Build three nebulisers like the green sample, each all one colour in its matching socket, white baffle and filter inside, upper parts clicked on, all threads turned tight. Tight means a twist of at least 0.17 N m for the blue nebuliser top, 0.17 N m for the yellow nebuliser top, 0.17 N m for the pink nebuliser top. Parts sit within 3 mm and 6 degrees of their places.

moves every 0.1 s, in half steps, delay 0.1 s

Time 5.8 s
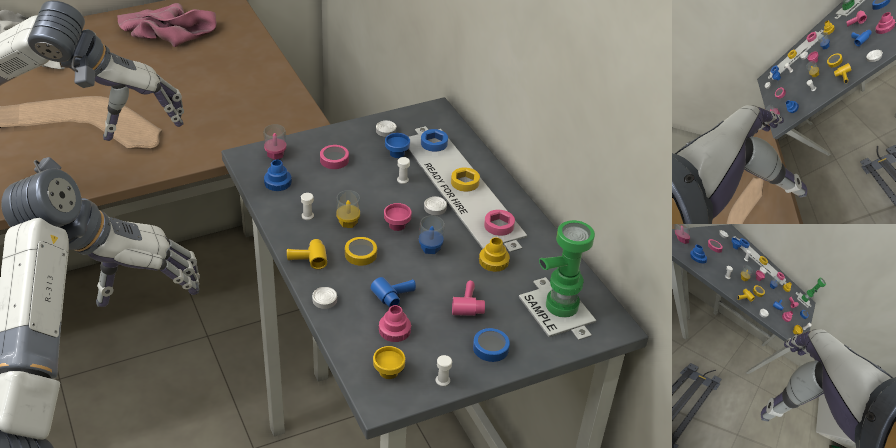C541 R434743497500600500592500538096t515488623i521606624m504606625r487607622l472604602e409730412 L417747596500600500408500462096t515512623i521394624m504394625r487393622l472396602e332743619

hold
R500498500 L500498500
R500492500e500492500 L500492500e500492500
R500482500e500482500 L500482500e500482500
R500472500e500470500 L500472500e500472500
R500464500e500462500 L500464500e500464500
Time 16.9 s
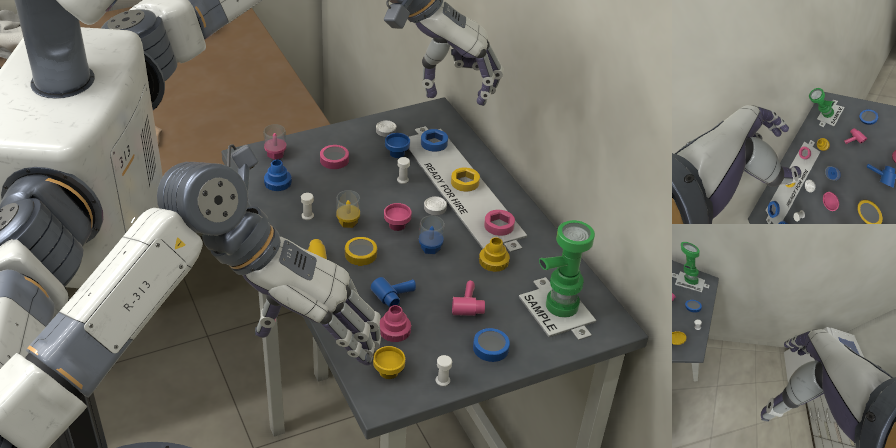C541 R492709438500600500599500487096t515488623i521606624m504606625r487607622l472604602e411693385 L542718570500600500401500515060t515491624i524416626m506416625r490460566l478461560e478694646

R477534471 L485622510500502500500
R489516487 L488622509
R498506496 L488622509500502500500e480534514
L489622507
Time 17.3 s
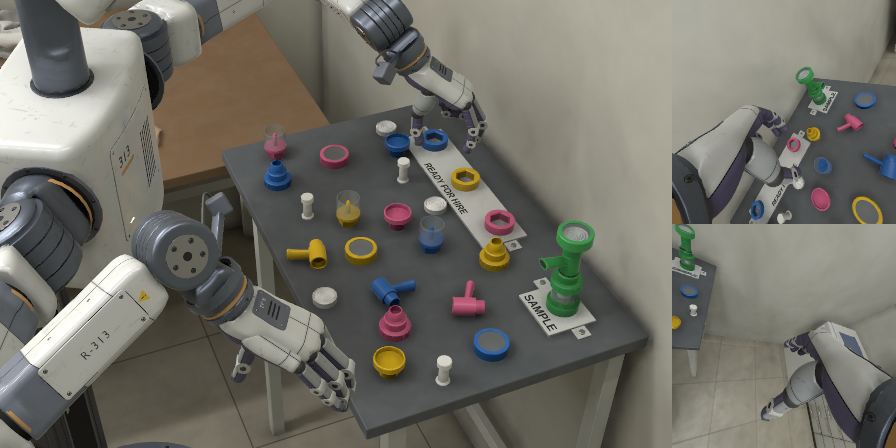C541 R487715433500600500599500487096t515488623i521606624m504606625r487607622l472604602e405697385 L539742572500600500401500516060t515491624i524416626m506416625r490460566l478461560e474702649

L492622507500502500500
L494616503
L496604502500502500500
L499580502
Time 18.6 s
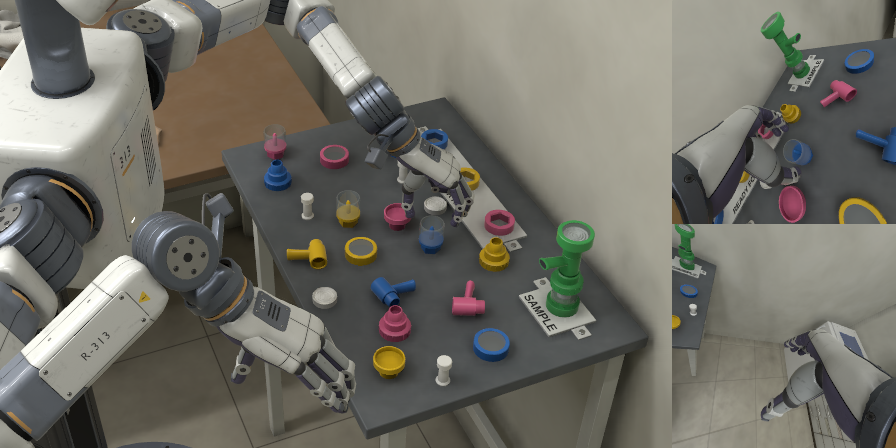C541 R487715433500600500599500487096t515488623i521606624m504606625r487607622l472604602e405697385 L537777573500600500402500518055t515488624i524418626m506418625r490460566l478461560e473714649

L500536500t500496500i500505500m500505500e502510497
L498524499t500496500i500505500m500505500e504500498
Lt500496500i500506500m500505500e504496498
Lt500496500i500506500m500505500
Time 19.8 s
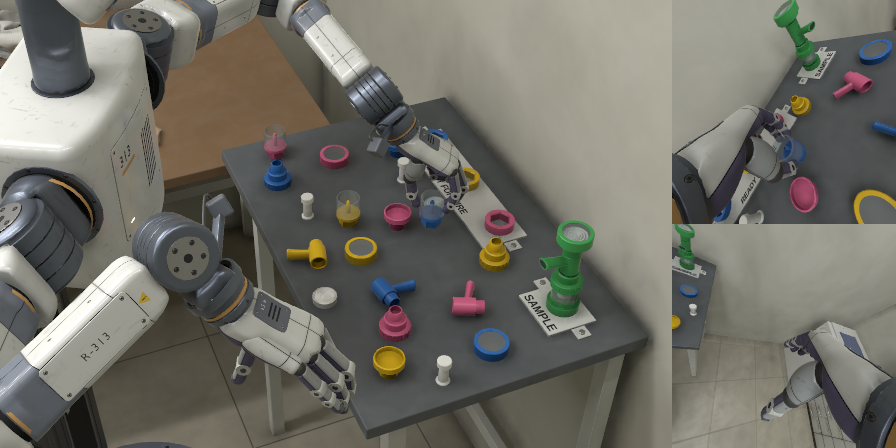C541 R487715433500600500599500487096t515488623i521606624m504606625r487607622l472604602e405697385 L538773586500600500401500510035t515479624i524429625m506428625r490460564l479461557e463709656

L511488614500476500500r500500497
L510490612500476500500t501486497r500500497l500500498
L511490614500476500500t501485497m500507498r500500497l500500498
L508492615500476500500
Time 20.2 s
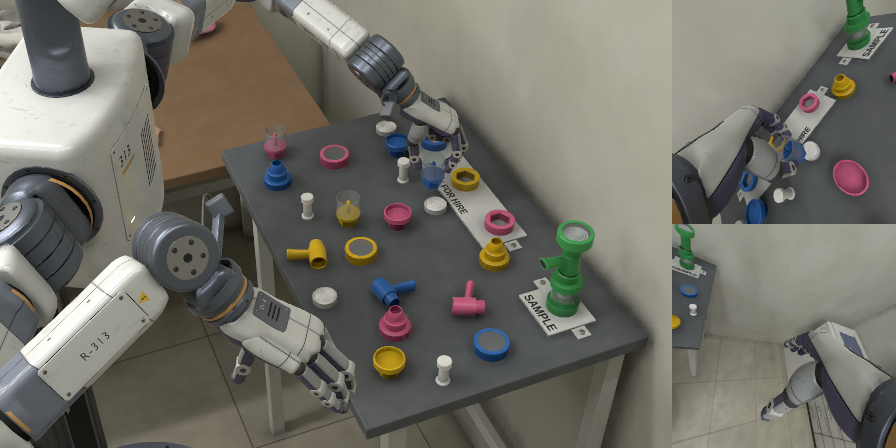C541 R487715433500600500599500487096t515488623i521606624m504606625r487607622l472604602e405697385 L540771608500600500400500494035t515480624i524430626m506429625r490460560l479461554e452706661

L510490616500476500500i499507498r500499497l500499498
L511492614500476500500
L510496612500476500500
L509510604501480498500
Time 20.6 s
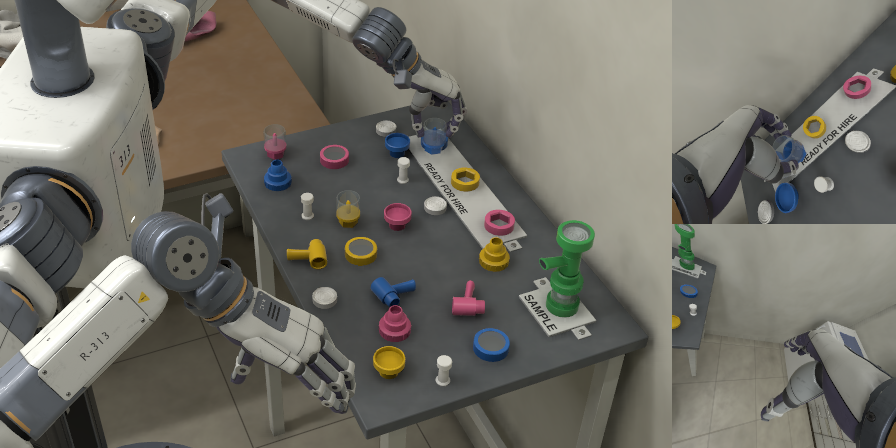C541 R487715433500600500599500487096t515488623i521606624m504606625r487607622l472604602e405697384 L542769631500600499403500478035t515480624i524430626m506429625r490459557l479460552e444704663

L507522589503484499500t502485497r499499499l500499499
L504532558
L503530527500496500500
L500520507r500498499l500499500
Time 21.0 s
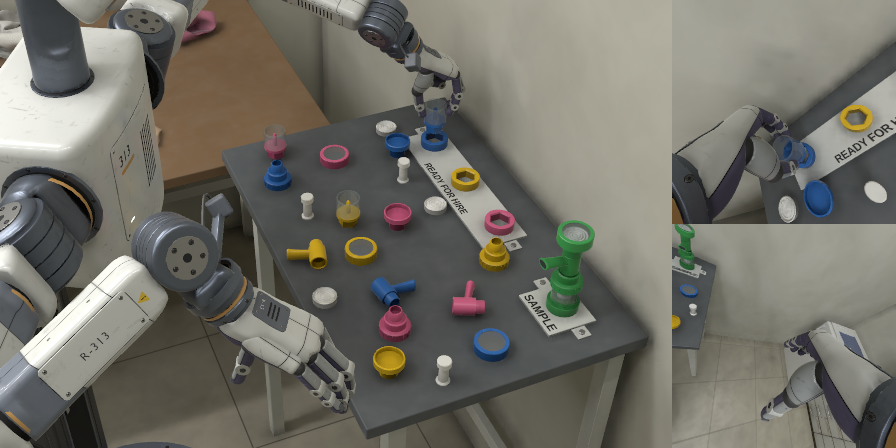C541 R487715433500600500599500487096t515488623i521606624m504606625r487607622l472604602e405697385 L543773646500600500405500469035t515480624i524430626m506429625r490459556l478459551e443704664

L500508500
hold
hold
hold
hold
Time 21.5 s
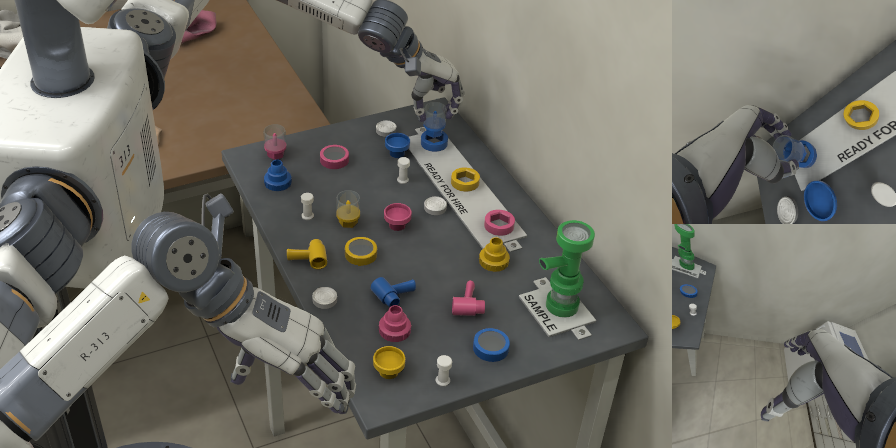C541 R487715433500600500599500487096t515488623i521606624m504606625r487607622l472604602e405697385 L543775647500600500405500469035t516480624i524430626m506429625r490457556l478458551e443704664

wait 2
L503502499
L503504499499498502500
L503510499
L500512500
L500512500
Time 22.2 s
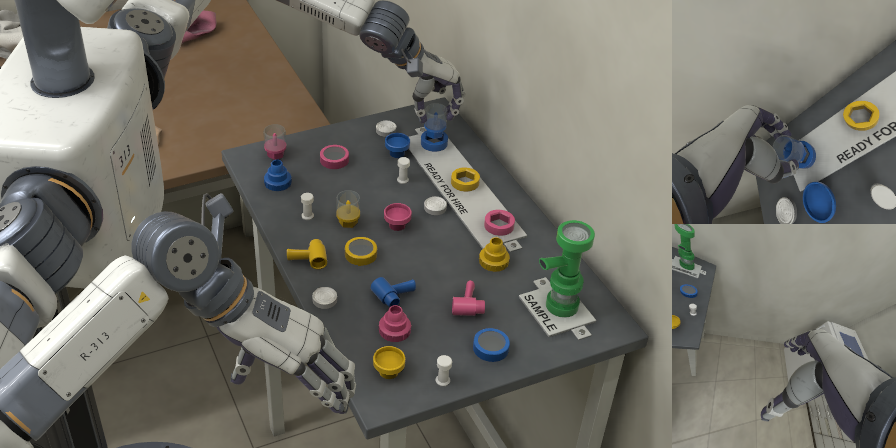C541 R487715433500600500599500487096t515488623i521606624m504606625r487607622l472604602e405697385 L544776647499600499405499468035t516480624i524430626m506429625r490457556l478458551e444704663

L498510499
L498512499
L500512500
L500512500
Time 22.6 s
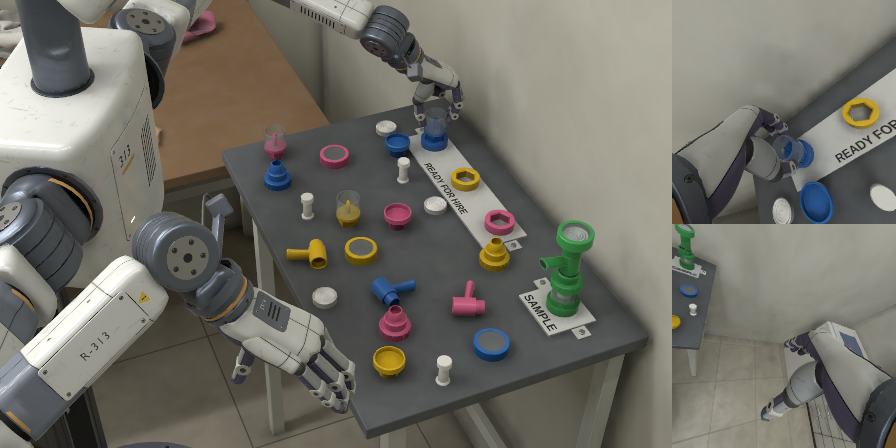C541 R487715433500600500599500487096t515488623i521606624m504606625r487607622l472604602e405697384 L543779647499600499405499468035t516480624i524430626m506429625r490457556l478458551e445705663

L500512500
L500512500
L500508500
L500504500
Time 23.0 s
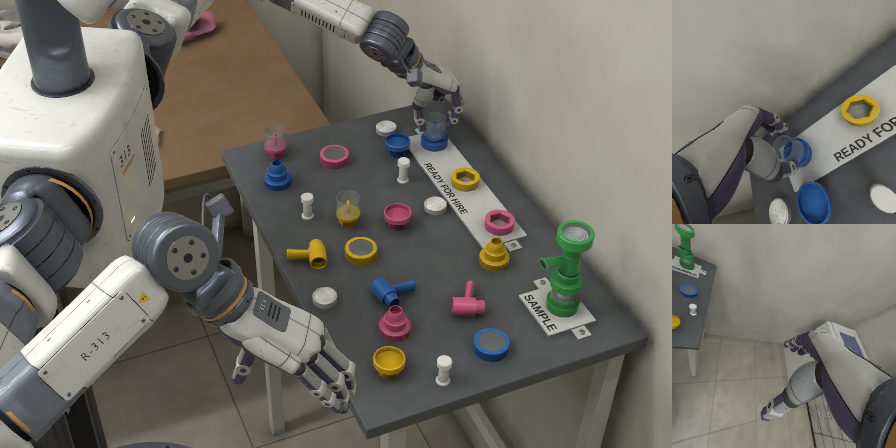C541 R487715433500600500599500487096t515488623i521606624m504606625r487607622l472604602e405697385 L543781647499600499405499468035t516480624i524430626m506429625r490457556l478458551e445705663

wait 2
L500502500t500492499i499504499m500503499
L500504500t500501500i500501500m500501500
Lt500502500i500498500m500498500
L500502500t500504500i500496500m500496500
L500490500t500509500i500487500m500489500r500501502l500501501
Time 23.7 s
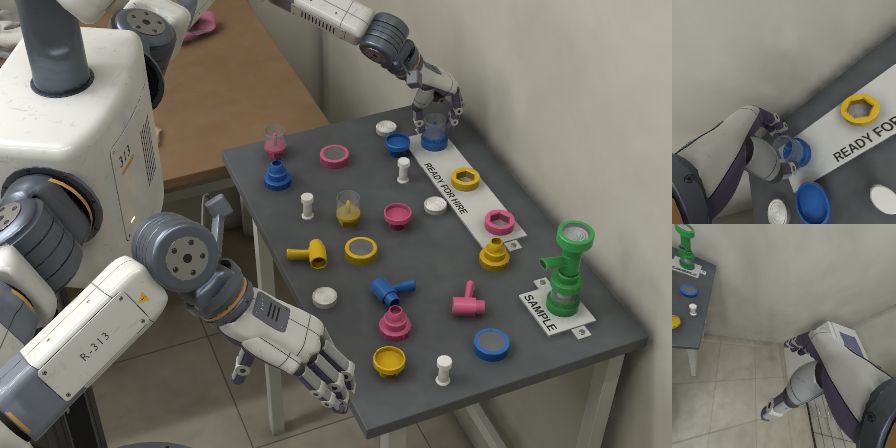C541 R487715433500600500599500487096t515488623i521606624m504606625r487607622l472604602e405697385 L543782647499600500405499468040t515483625i524428626m506427625r490457556l478458551e445705663

L500472500t500511500i500486500m500487500r500504503l501502505
L495446493501502498500t500506500i500491500m500491500r500501505l500501503
L486434480500508500500r500501503l501501505
L466440455500524500500r500499505l501501504
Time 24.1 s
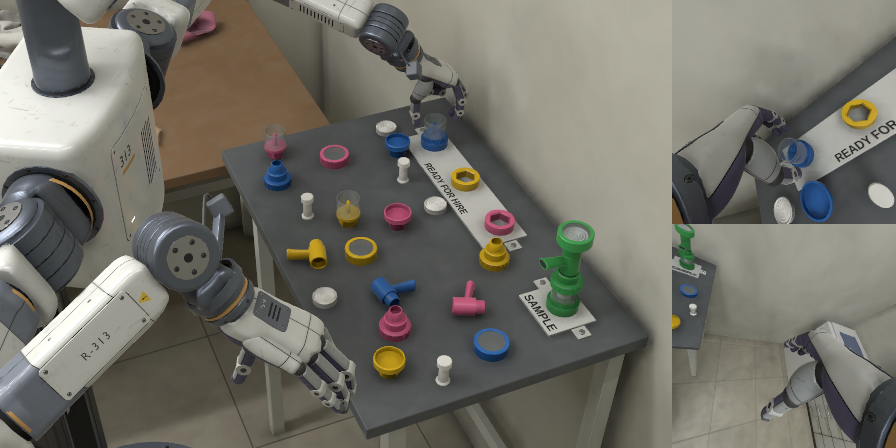C541 R487715433500600500599500487096t515488623i521606624m504606625r487607622l472604602e405697385 L542773645500600500405500470061t515491625i524416626m506415625r490459560l478460555e443704664

L447460428500542500500
L433480411500554500500r500499503l500501502
L430492405500560500500r500500502l500500501
L430498405500562500500l500500501e463494504
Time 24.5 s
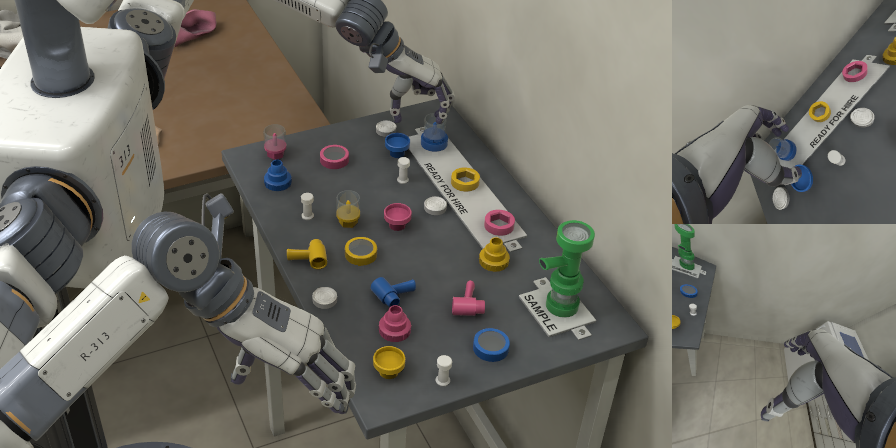C541 R487715433500600500599500487096t515488623i521606624m504606625r487607622l472604602e405697384 L531767629500600501400500502060t515491625i524416626m506415625r490459564l478461559e434700666

L429500402499564502500e469498505
L428500404499566502500r500501501e477498503
L430500405497564501500e487494502
L428502404497564501500e496498500
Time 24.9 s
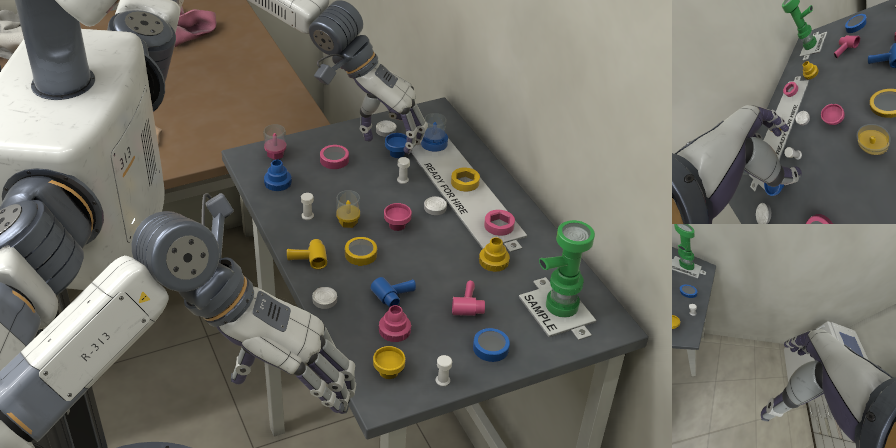C541 R487715433500600500599500487096t515488623i521606624m504606625r487607622l472604602e405697385 L517767610500600501410500545060t515491625i524416626m506415625r490460566l478461559e429699666

L430506405499562502500e507502500
L436520410500554500500e517506498
L447532424497542501500e526508499
L465538452497524501500e522508499
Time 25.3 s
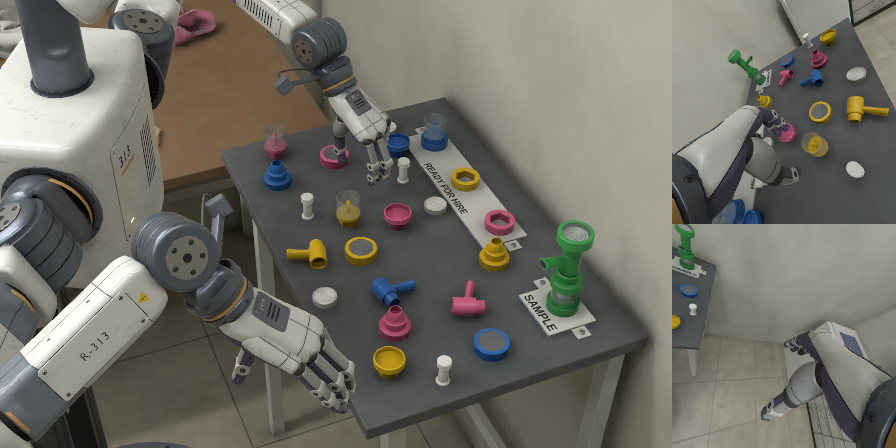C541 R487715433500600500599500487096t515488623i521606624m504606625r487607622l472604602e405697385 L504770593500600501432500574060t515491625i524416626m506415625r490460566l478461559e431700666

L483534477499510502500
L494522494500502500500
hold
hold
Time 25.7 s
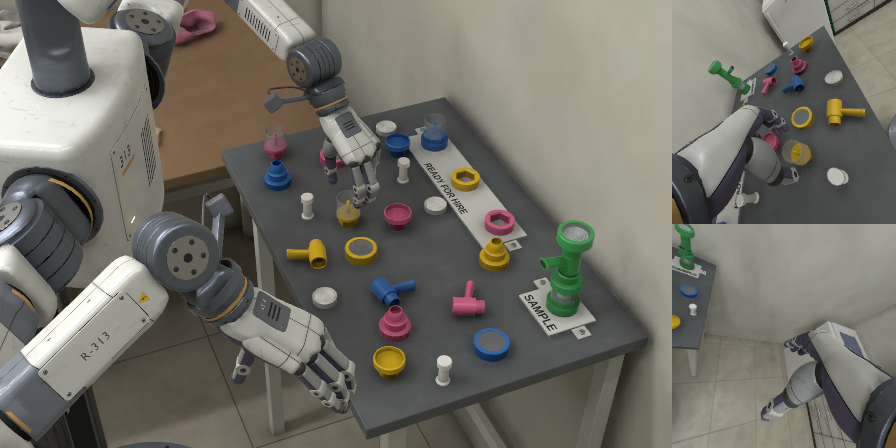C541 R487715433500600500599500487096t515488623i521606624m504606625r487607622l472604602e405697385 L502775590500600500436500577060t515491625i524416626m506415625r490460566l478461559e434701666

hold
L502500501
hold
hold
hold
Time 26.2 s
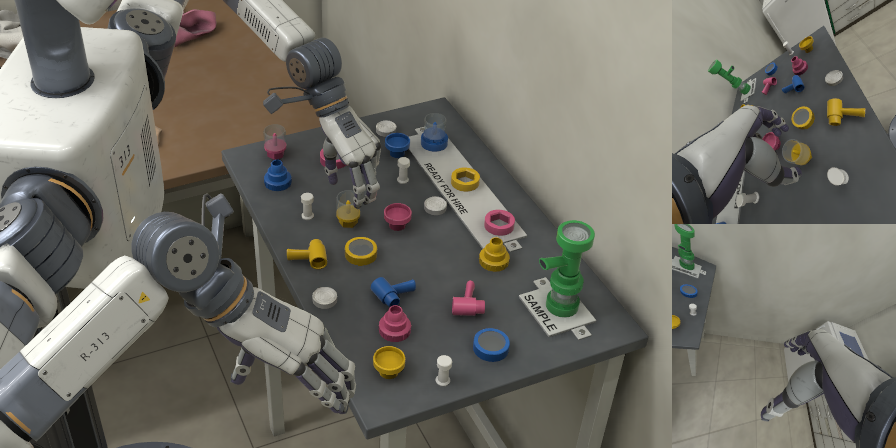C541 R487715433500600500599500487096t515488623i521606624m504606625r487607622l472604602e405697384 L502775590500600500436500577060t515491625i524416626m506415625r490460566l478461559e434701666

L499514502t500495500i500504500m500505500
L501530503
L501540503i500505500m500505500
L501538503t500496500i500505500m500505500
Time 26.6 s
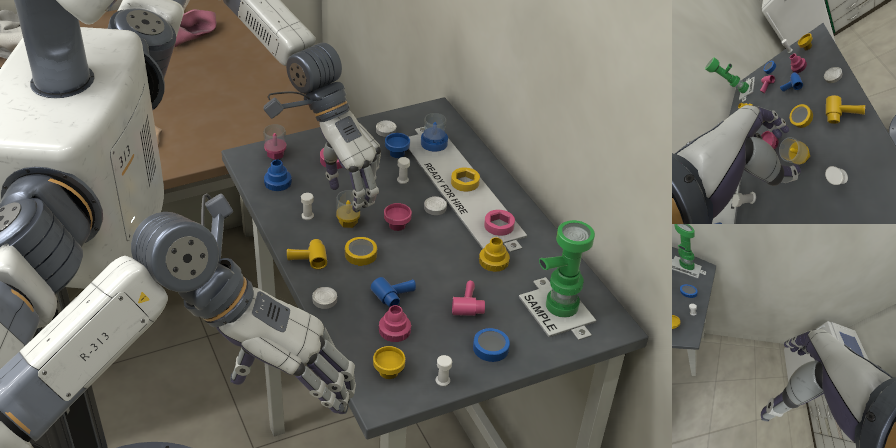C541 R487715433500600500599500487096t515488623i521606624m504606625r487607622l472604602e405697384 L502780590500600500436500577052t515487625i524420626m506420625r490460566l478461559e435702665

L499524502t500496500i500505500m500505500
L498510499i500505500m500505500
Lt500496500i500506500m500505500
L500500500t499496500i500506500m500505500
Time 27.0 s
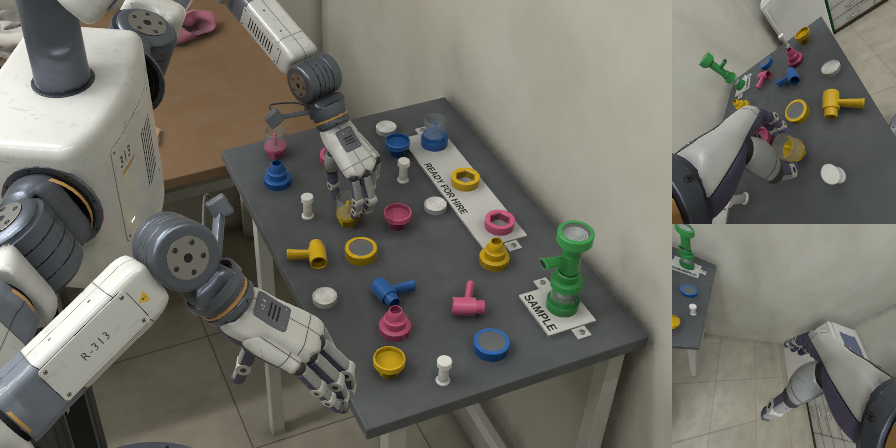C541 R487715433500600500599500487096t515488623i521606624m504606625r487607622l472604602e405697384 L502783591500600500436500577041t516483625i524426626m506426625r490460566l478461559e436702665

Lt499496500i500506500m500505500
L502498501t499500500i500502500m500505500
L502488501t501495499i500503499m500502499
L503474502t501489498i499504498m500503498r500500498l500500498
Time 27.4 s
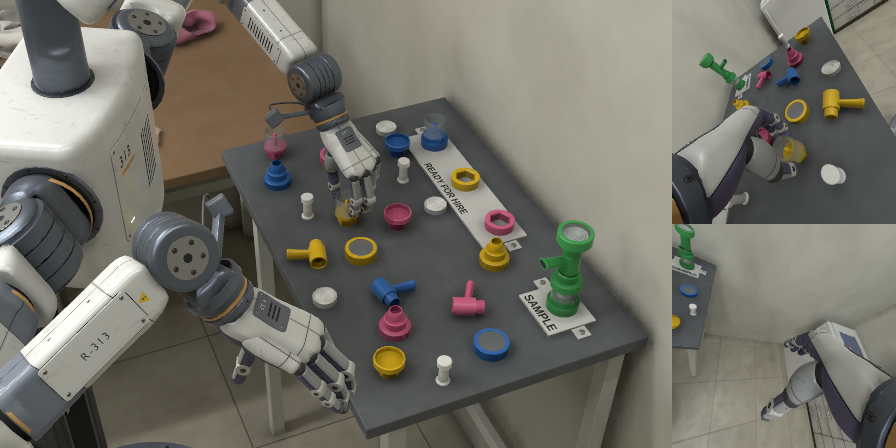C541 R487715433500600500599500487096t515488623i521606624m504606625r487607622l472604602e405697384 L502782591500600500436500577038t515483625i524430626m506430626r490460566l478461559e436702665

L520454509500496500500t502483497i499507499m500505498r500500497l501500497
L540442518500490500500i499507499m500506498
L566446533500484500500i499508498m500507498r500500497l501499497
L586460542500478500500i499509498r500500497
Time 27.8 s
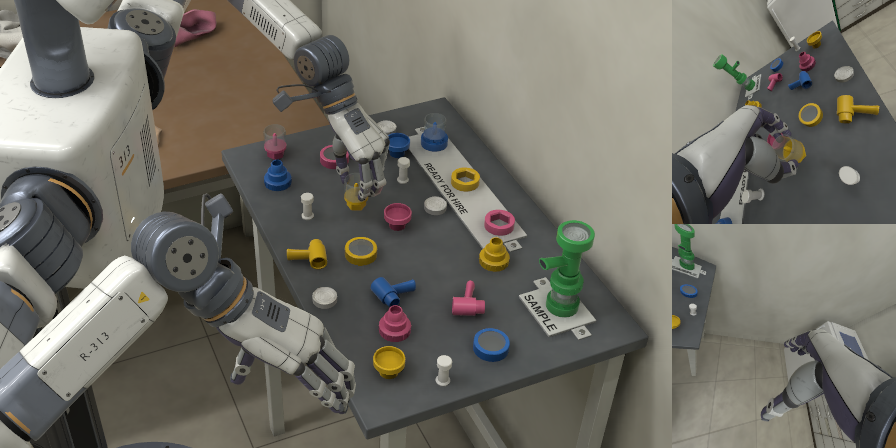C541 R487715433500600500599500487096t515488623i521606624m504606625r487607622l472604602e405697384 L509772594500600500431500573035t515480624i524430626m506429625r490460563l479461556e435701665

L598476547500476500500l500500498
L603486550500474500500t501485497r500500497l500500498
L603492550500474500500
L603494550500474500500r500499497l500499498
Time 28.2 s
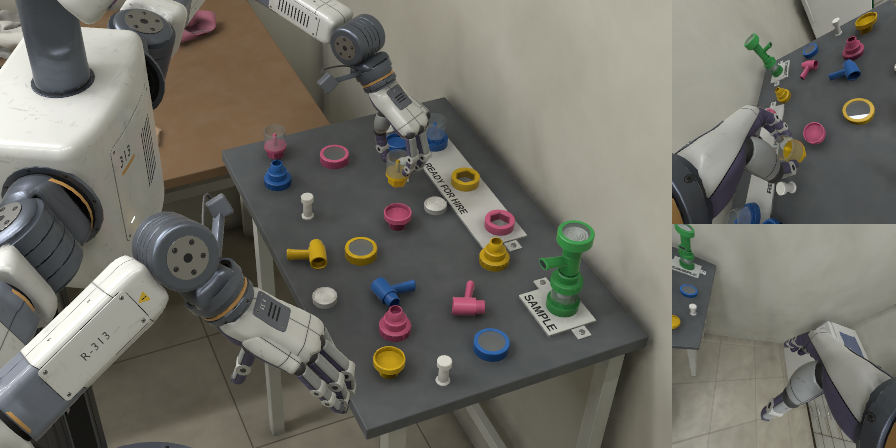C541 R487715433500600500599500487096t515488623i521606624m504606625r487607622l472604602e405697385 L529769604500600500420500560035t515480624i524430626m506429625r490460559l479460554e444704664

L601496549500474500500e557508484
L600502550501474498500
L592516545503478499500r499499499l500499499
L578530537503482499500
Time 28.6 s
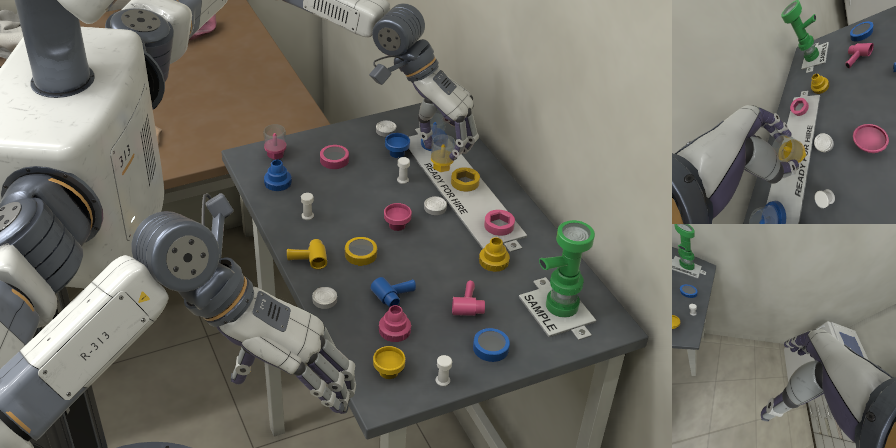C541 R487715433500600500599500487096t515488623i521606624m504606625r487607622l472604602e405697384 L546769612500600499412500547035t515480624i524430626m506429625r490459557l479459552e452705661

L551534524
L523532513501496498500r500499499l500500499
L505520503
hold
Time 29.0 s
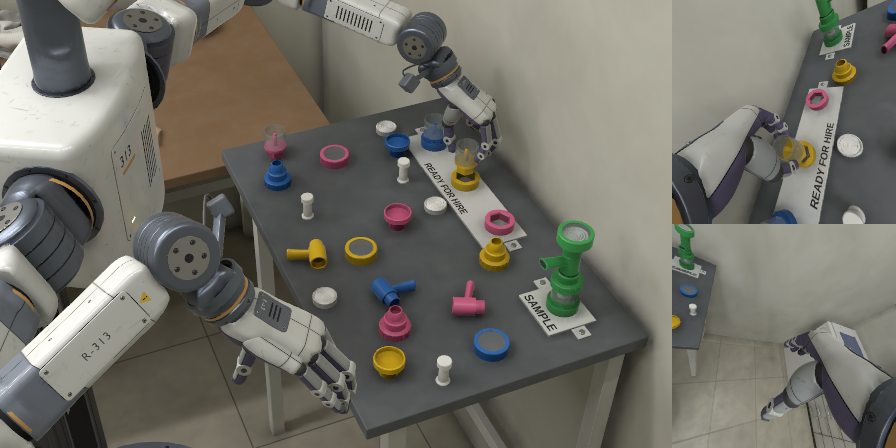C541 R488715433500600500599500487096t515488623i521606624m504606625r487607622l472604602e405697385 L555775617500600500409500542035t515480624i524430626m506429625r490458556l478458551e460708658

L498502499
hold
hold
hold
hold
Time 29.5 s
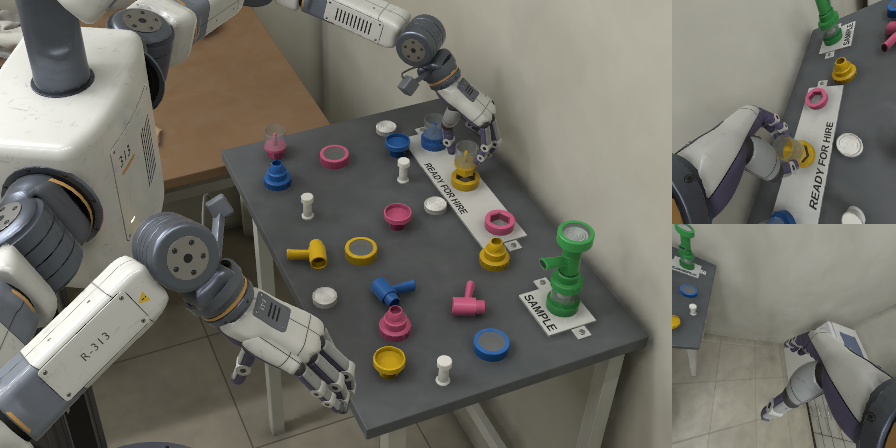C541 R487715433500600500599500487096t515488623i521606624m504606625r487607622l472604602e405697385 L555775617500600500409500542035t515480624i524430626m506429625r490458556l478459551e460708658

L500500500
L503502499497500501500
L504504500
L503508499
L502510501
